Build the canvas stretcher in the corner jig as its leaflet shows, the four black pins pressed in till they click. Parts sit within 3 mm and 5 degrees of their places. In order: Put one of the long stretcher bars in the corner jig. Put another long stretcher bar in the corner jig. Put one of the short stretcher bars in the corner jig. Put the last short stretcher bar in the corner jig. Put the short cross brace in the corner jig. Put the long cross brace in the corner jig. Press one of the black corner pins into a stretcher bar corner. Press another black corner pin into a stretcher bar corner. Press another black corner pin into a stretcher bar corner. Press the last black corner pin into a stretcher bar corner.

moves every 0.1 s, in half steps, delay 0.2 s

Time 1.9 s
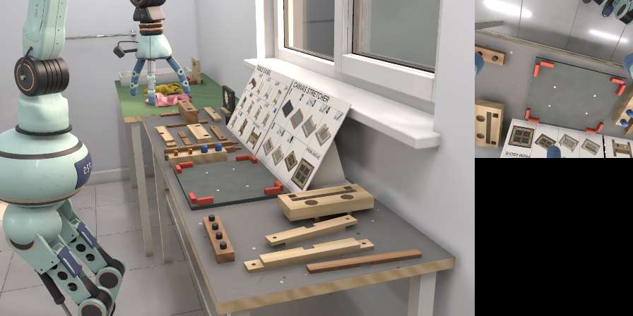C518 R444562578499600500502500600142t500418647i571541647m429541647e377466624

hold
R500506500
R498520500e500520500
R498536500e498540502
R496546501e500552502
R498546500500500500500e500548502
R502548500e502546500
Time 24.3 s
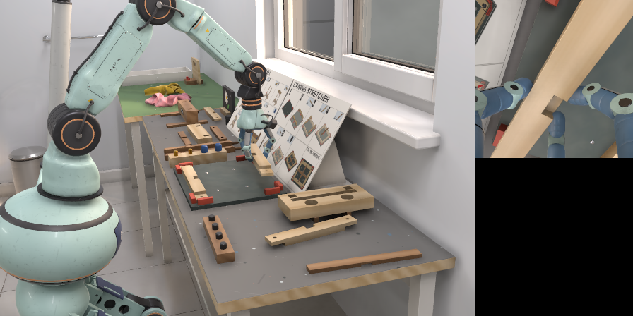C518 R506623624500600499402500481034t500468647i517514644m483513644e445507590

R500512500
hold
Ri495494497m505494497
hold
R499510496501500496500
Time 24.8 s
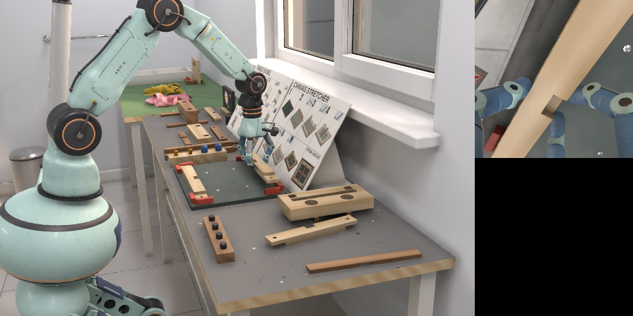C518 R506630627501600500403500474034t500467647i517513644m483513643e448511593

R499520494503500493500
R499522496
R500518500
R500514502500500498500
R500514500
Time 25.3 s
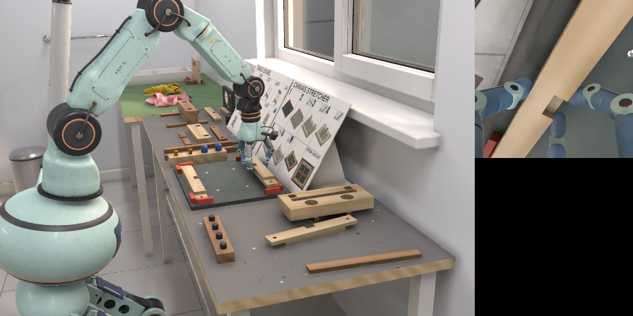C518 R506633627503600501403504474034t500468646i516514644m484514643e449511593

R500512500
R502510500
R502506500
hold
hold
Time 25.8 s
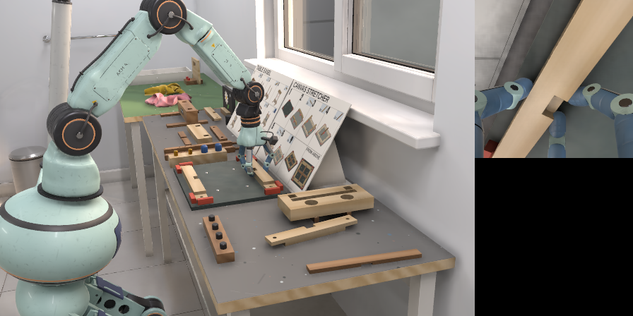C518 R506637627504600501404504474034t500468646i516514644m484514643e450513594

Rt500507498i498496499m502496499
R500500500t500501500i500500501m501500500
Rt500498500i502501500m498501500
Rt500496500i504502500m496502500
Rt500494500i511504501m489504501
Rt500494500i514504502m486503502
Rt500499500i511502502m489502502
R500494500m494501502
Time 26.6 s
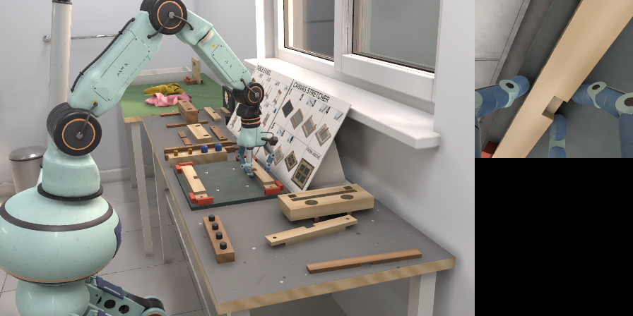C518 R506637627504600501404504474047t500462647i523517644m478517644e450513594

R500470500t500502500i503500501m497500501
R501446494500502500500
R510430468500512502500
R519430439500524502500
R529454409500536502500
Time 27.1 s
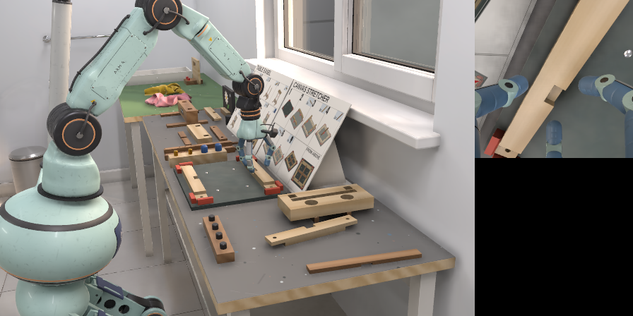C518 R506629626504600501403504476058t500463647i531519646m469518646e447510593

R535484392498542502500
R538498383498546502500
R538500383498548502500
R538500383498550502500
R537500381500552502500
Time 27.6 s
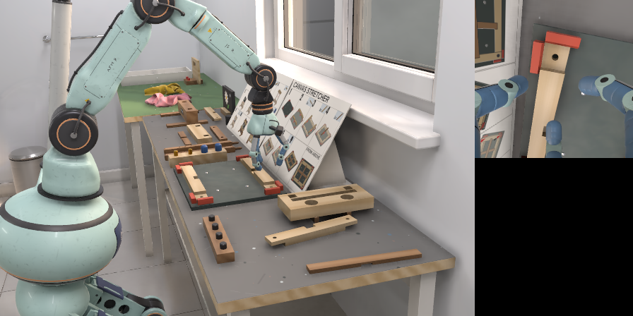C518 R515621599503600500401503512058t500463647i531519646m469518646e446505581

R539500381500554500500
R538502383498552500500
R537500381498552500500
R538500383500552502500
R538500383500550502500
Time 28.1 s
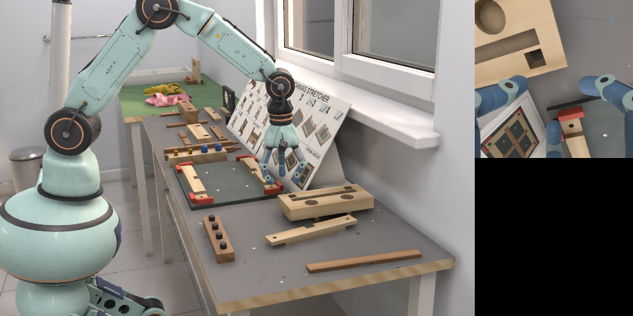C518 R525621567501600500418501557058t500463647i531519646m469518646e451508570

R538502383500546500500
R535506392500542500500
R530516403498536500500
R521532436498526500500
R510542470500516500500
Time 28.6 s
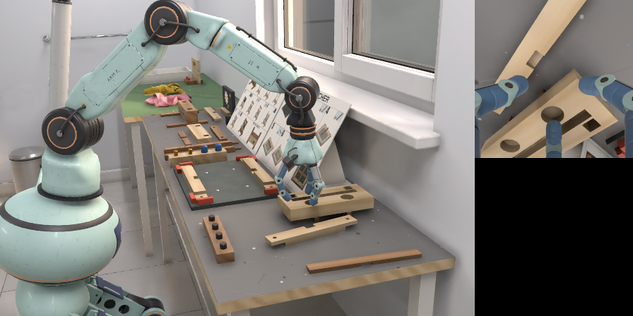C518 R534622536500600501450499587058t500463647i531519646m469518646e459516557

R503528493
R500510500
R498500502498500498500
hold
R500500500
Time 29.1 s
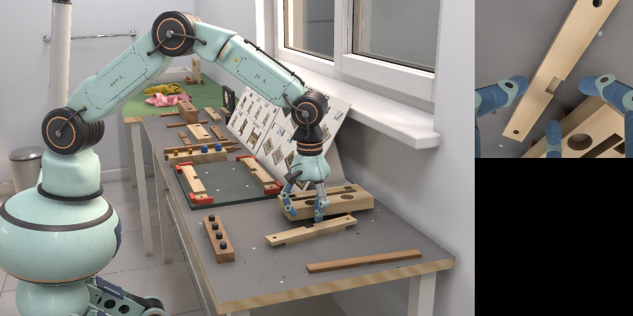C518 R536629530499600500459499591058t500463647i531519646m469518646e464522552

R500504500
R500518500
R502532502
R502540502
R502542502
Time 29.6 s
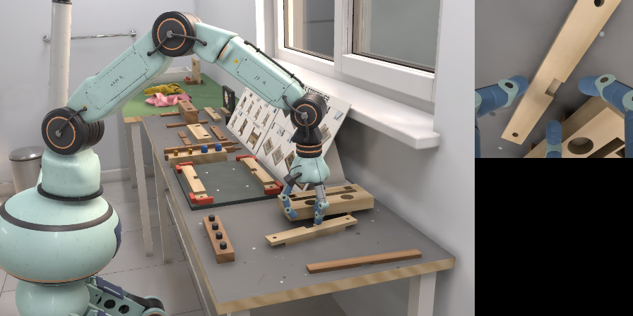C518 R536631530500600500459500591058t500463647i531519646m469518646e464522552

R500536500
R500524500
R498512500
hold
hold
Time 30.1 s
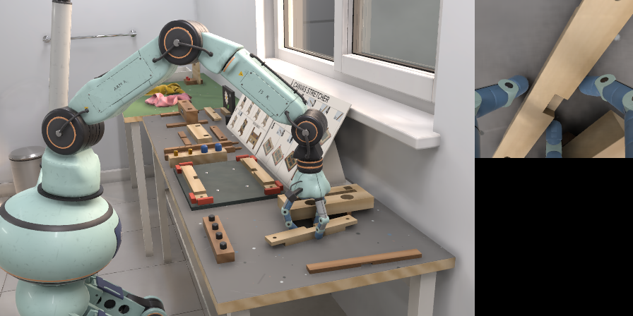C518 R536640530500600500459500591058t500463647i531519646m469518646e467527551

hold
Rt500512500i490494500m509495500
hold
Rt500501500i498499500m501499500
Rt500503498i497497498m503497498
Rt500508496i493493496m508493496
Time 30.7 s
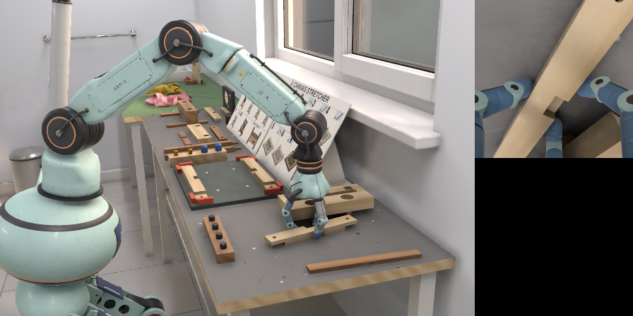C518 R536640530500600500459500591046t500469647i526516647m473516647e467527551

Rt500511496i491492496m510492496
Rt500509497i491493496m509494497
Rt500513496i491492496m507493497
R500490500i493493497m507493497
R500476500i495493498m505493498
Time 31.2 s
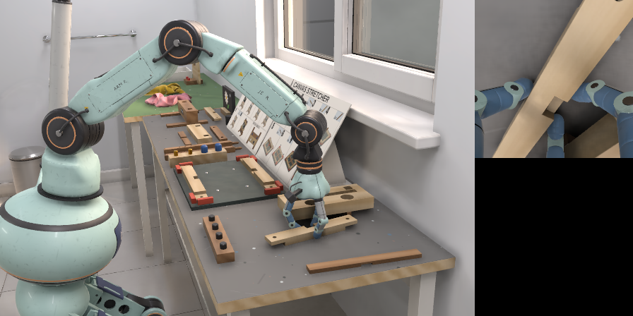C518 R536640530500600500459500591039t500468646i520515644m480515644e468527552

R498454502
R493430509
R481420525500502500500
R464434546500504500500t500512496i497492497m504492497
R451456566502506502500
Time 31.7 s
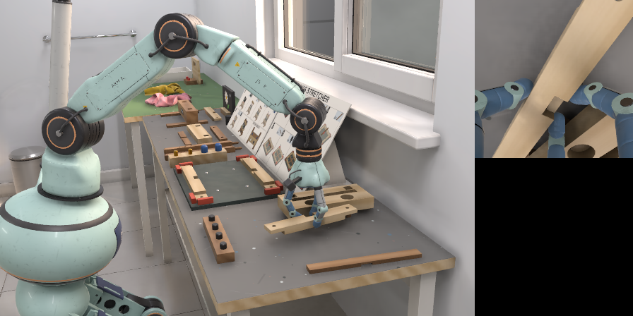C518 R536630531500600500459500591036t500468646i518514644m482515644e464522553

R442478577502506502500
R441494579500506502500
R439500580500506502500
R439500582500506500500i497492498m503491497
R439500582500506500500
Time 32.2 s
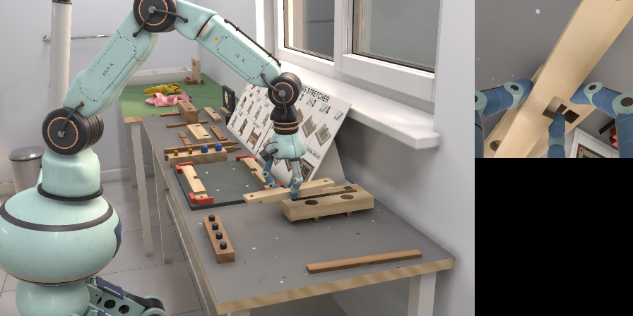C518 R523620548500600500464500593036t500468646i518514644m482514644e452508562

R439500582502506502500
R439500580502506502500
R441500579500506502500
R439498582500506502500t500513496i498491498m502491498
R443506579502506502500
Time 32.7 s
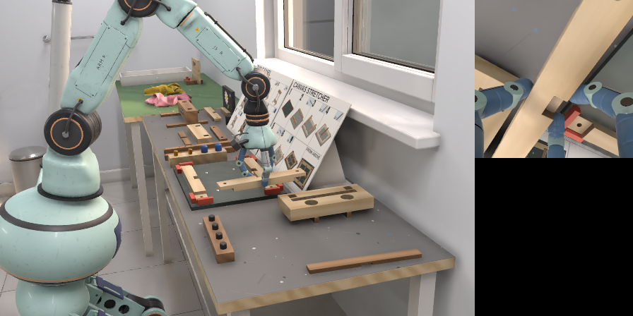C518 R507620570501600500469500595036t500468646i518514644m482514644e440500571

R446520573502504500500
R461534552502504500500
R480546527
R495538509500502502500
R500518502
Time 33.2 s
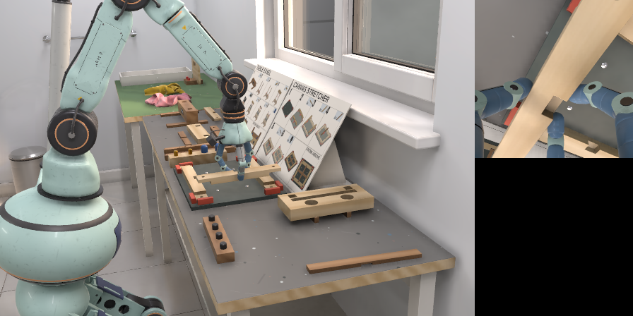C518 R492624590501600500474500597036t500468647i519513644m481514644e434497576

R500502500
hold
hold
R498514500498500498500
R496526503495498497500i499491499m502491498
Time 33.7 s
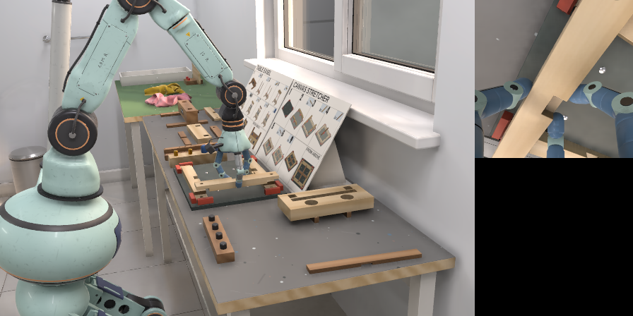C518 R492629591500600500475500597036t500468647i519513644m481513644e437499577

R498526502496500499500
R500518500
R498510498
R495504497
R500504498
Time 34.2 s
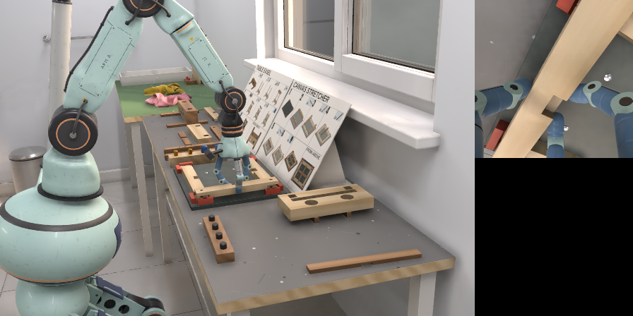C518 R491634591501600498475503597037t500467647i519513645m481513644e440501579

R504504499m501491498
R502508500
R500510500
R500510498
R500508498
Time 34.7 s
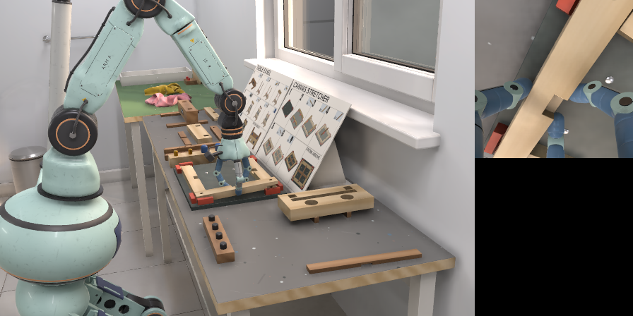C518 R491635591501600498475503597037t500468647i519513645m482514644e441501579

Ri499491498m500490499
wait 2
Rt500510497i499496499m501493499
R500500500t500504499i500498499m500497499
Rt500499500i501500500m499501500
Rt500497500i503501500m497501500
Rt500495499i505502500m495502500
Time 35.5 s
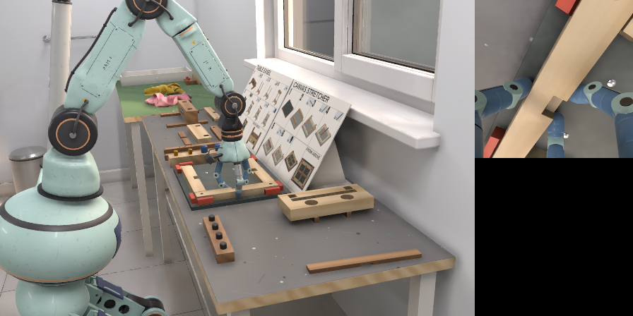C518 R491637591501600498475503597038t500467647i519514645m481514645e442502579

Rt500494500i512505501m489504501
Rt500497500i512504502m488504502
R500496500t500501500i508502501m492502501
R500472500i503501501
R499444504500498500500m499500500
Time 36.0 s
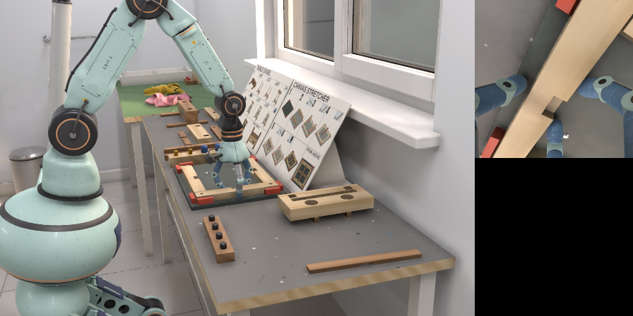C518 R491637591501600498475503597057t500461647i530518646m470518646e442502579

R500424528500486500500
R504420556500472500500
R507444588500460500500
R508478610500454502500
R508496622500448502500
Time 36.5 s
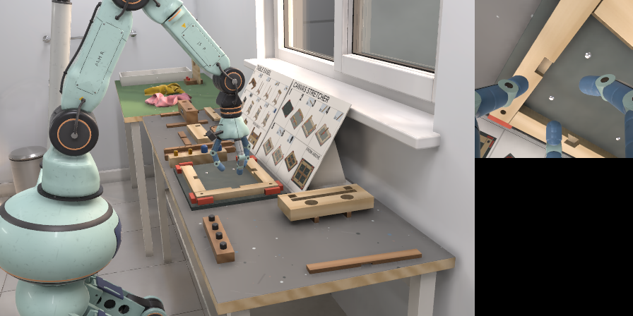C518 R492620599502600498461503592058t500463646i532519647m468519646e433496579

R508500624502444502500
R508500624502442502500
R508500624502442502500
R508502622502442502500
R508502622502440500500
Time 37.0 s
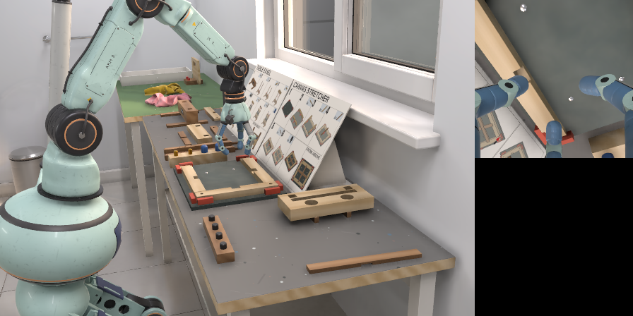C518 R494619632501600498421502562058t500463646i532519647m468519646e437501590

R510500624502440500500
R510500624502442502500
R508500622502446502500
R508500622502448500500
R509500616502452500500
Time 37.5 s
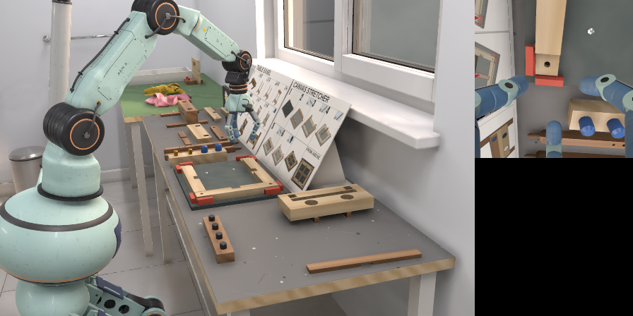C518 R496619665500600499401501512058t500463646i532519647m468519646e443513607

R508502608502458500500
R506502586502470500500
R505500560502484500500
R503500532502494500500
R502500512502498500500
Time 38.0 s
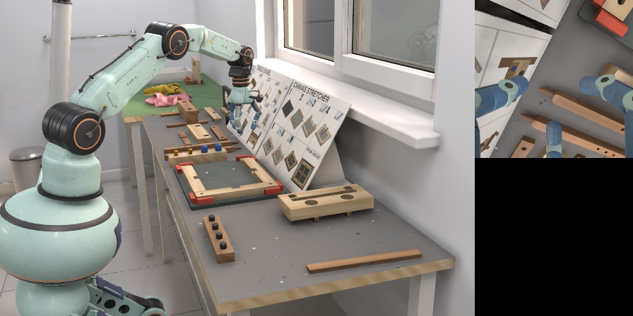C518 R498619693500600499403500475058t500463646i532519647m468519646e446533625

hold
hold
hold
B500502500
B500504500
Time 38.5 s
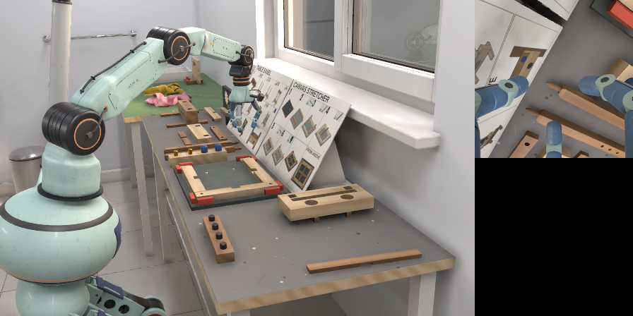C518 R498619696500600500404500473058t500463646i532519647m468519646e447537628

B500506500
B500508500
B500511500
B500513500
B500515500
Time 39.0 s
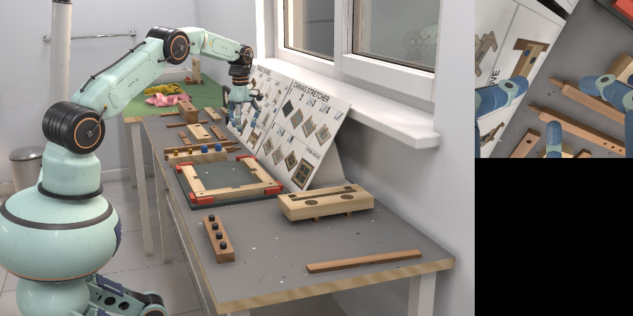C518 R498619698500600500404500473058t500463646i532519647m468519646e446537630

B500518500
B500520500
B500522500
B500524500
B500526500
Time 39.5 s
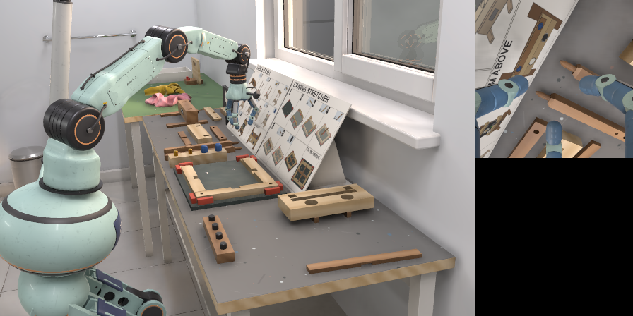C518 R495619707500600500404500473058t500463646i532519647m468519646e444537638

B500528500
B500530500
B500531500
B500532500
B500534500
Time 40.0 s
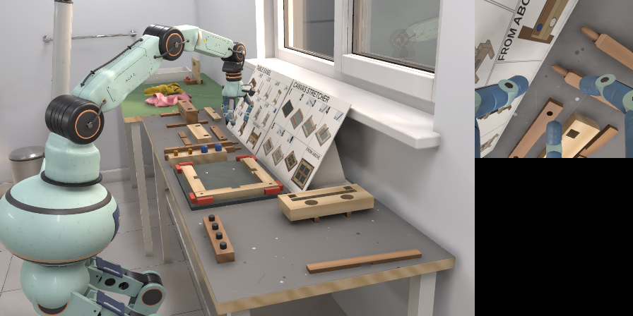C518 R491619722500600500404500473058t500463646i532519647m468519646e440537652

B499536500
B499537500
B500538500
B500538500
B500539500
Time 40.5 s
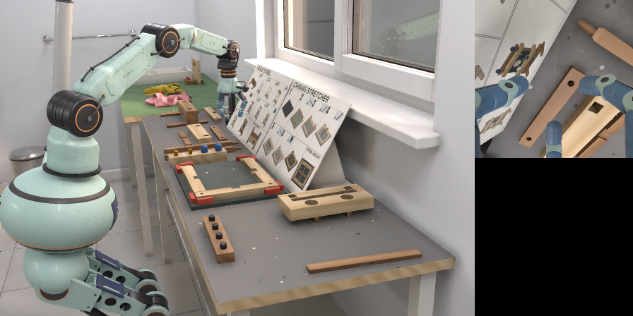C518 R486619740500600500404500473058t500463646i532519647m468519646e435537670

B500540500
B500540500
B500540500
B500540500
B500541500
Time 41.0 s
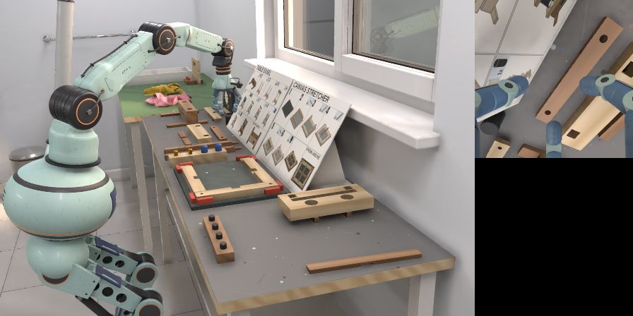C518 R480619761500600500404500473058t500463646i532519647m468519646e429537691

B500541500
B500540500
B500539500
R500500498 B500539500
B500538500
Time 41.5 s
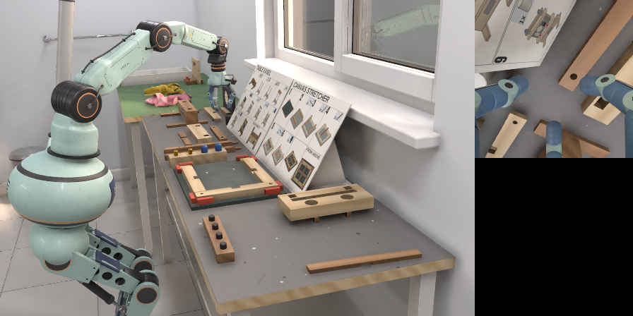C518 R474619782500600500404500473058t500463646i532519647m468519646e423537712

B500537500
B500536500
B500535500
B500533500
B500532500
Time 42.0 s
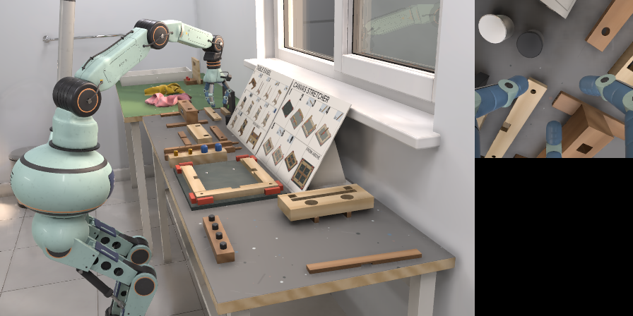C518 R469619801500600500404500473058t500463646i532519647m468519646e418536732

B499531500
B499530500
B500527500
B500525500
B500523500
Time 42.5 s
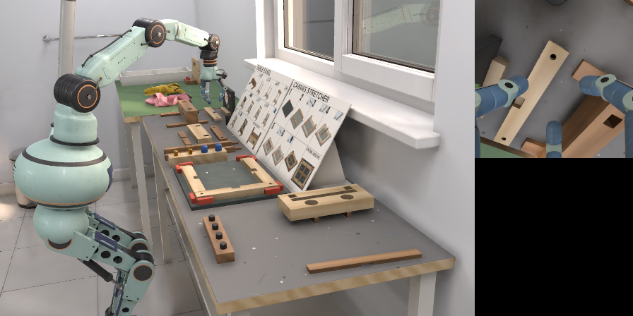C518 R464619818500600500404500473058t500463646i532519647m468519646e413536748

B500522500
B500520500
B500517500
B500514500
B500512500
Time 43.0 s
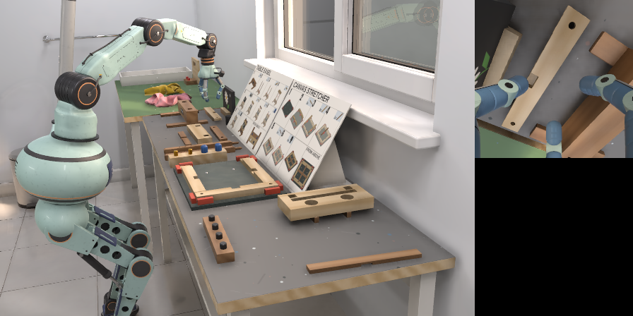C518 R461619829500600500404500473058t500463646i532519647m468519646e410536760

B500510500
B500508500
B500506500
hold
hold
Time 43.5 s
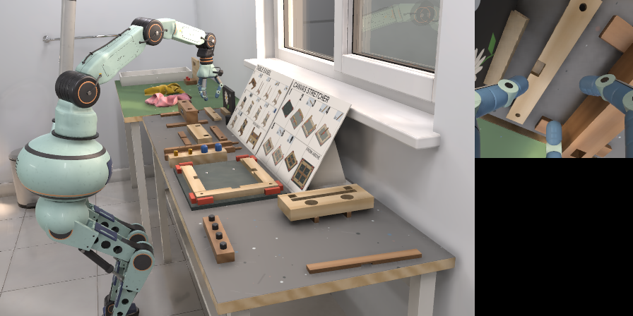C518 R460619834500600500404500473058t500463646i532519647m468519646e408536766

hold
R503518495
R505538491
R508558487500502500500
R510566484
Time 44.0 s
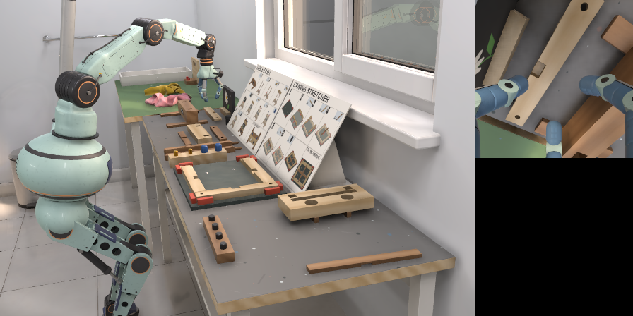C518 R460621834500600500404500473058t500463646i532519647m468519646e408537767

R508566489500502500500
R505558493
R500542498
R500528500
R500514500
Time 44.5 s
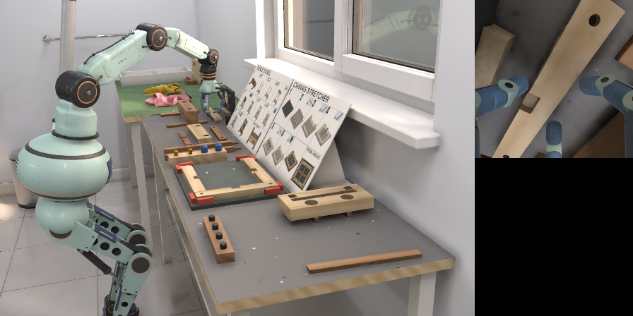C518 R462638831500600500403500475058t500463646i532519647m468519646e411542767

hold
hold
hold
Rt500511500i490494500m509494500
hold
Rt500505500i497497500m504498500
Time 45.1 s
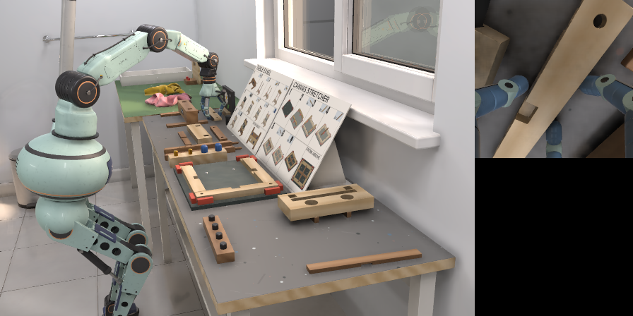C518 R461640831500600500403500475058t500463646i532519647m468518646e412543768

Rt500501498i499498498m501498498
Rt500506497i494495496m506495497
Rt500510496i490492495m509492496
Ri492493497m508493497
Rt500513496i493492498m508492497
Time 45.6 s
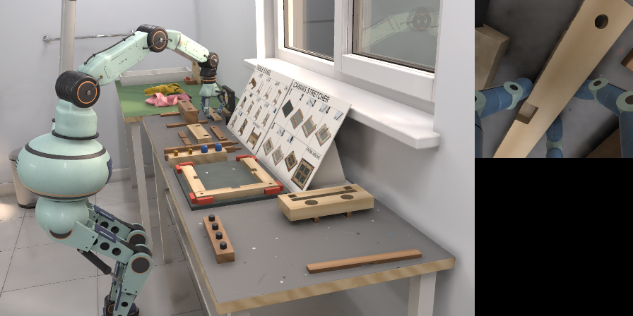C518 R461640831500600500403500475044t500468646i524515645m475515645e412543768

R500490500i497493499m504493498
R500472500i497492498m504492498
R499446494500502500500t500512497m503492498
R500420484500506500500
R502418455500512500500i498491498m503491498
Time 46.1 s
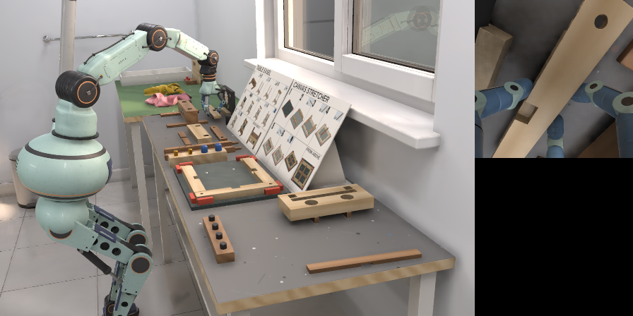C518 R461636831500600500403500475039t500468646i520514645m479514645e411542767

R504438419500520502500
R506462390500526502500
R507482378498528500500t500513496i499491499m502491498
R506496374498528500500i492494497m507495497
R506500376498530500500
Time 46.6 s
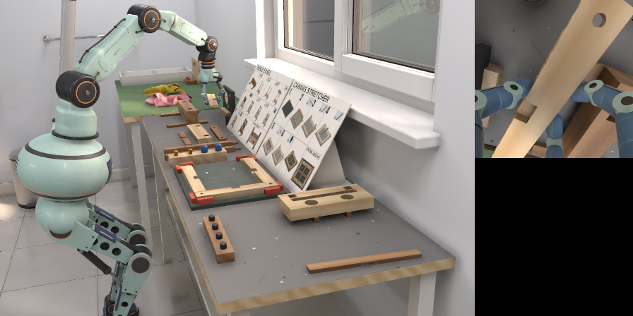C518 R462620812500600501400500492039t500467647i521513645m479513645e408524755

R506500374498532502500
R506500376498530502500
R506500374498532500500i497492497m504492497
R506500374498534500500
R506500376500534500500
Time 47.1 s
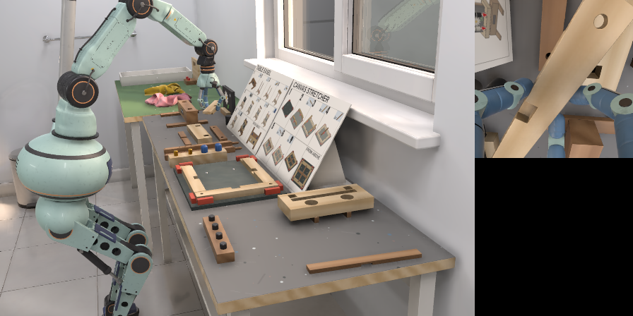C518 R464620778500600501402500520036t500468647i517514644m481514644e406509737

R508500376498534500500
R506500376498532500500
R506500374498534500500i498492498m503492498
R506500374498534500500
R508500376498534500500
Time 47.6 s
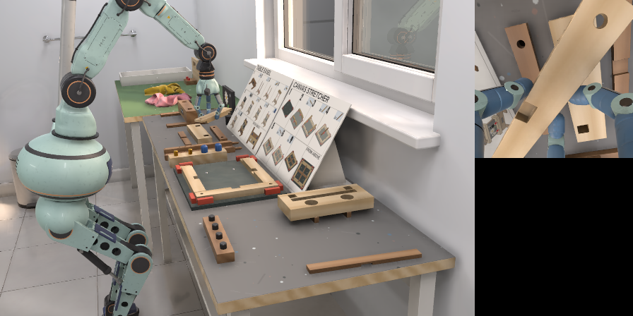C518 R465620744500600501413499549036t500468647i517514644m481514644e402502722

R508500376498534500500
R506500374498534500500i499491498m502491498
R506498376498532500500
R508500376498532500500
R508500376498532500500
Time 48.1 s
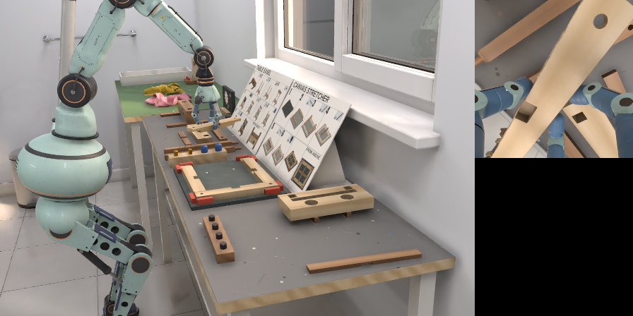C518 R467620710500600501433499575036t500468647i518513644m481514644e401500711

R508500376498530500500
R508500374498528500500
R508500374498528498500
R507506378498528498500
R506518390498524500500
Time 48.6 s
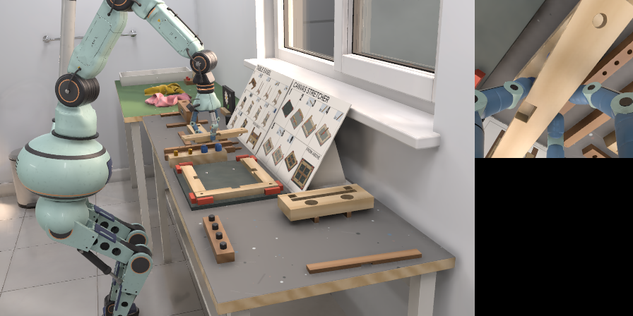C518 R468620676500600501457499590036t500468647i518513644m481513644e404502699

R506532418498518500500
R504546457498512500500i500492499m501491498
R502540486498508500500
R502520498
hold
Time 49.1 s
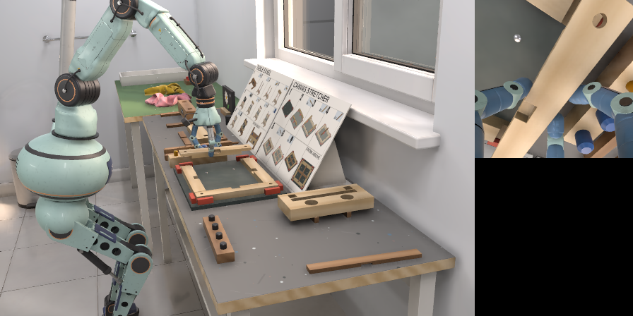C518 R469628654499600501474499596036t500467647i518513644m481513644e410508688

hold
R498508500497500496500
R498516500495500493500
R498516500495500491500i501491498m500491498
R498514500495500493500
